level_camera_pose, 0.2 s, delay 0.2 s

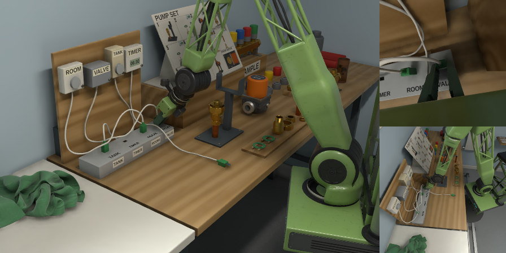R -93 703 1520, -49 80 34, 58 1 81, 19. Base. Camera 756, 1 42 91, 100 -3 0
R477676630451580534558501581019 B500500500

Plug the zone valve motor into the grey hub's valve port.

R477675630451580534558501581034
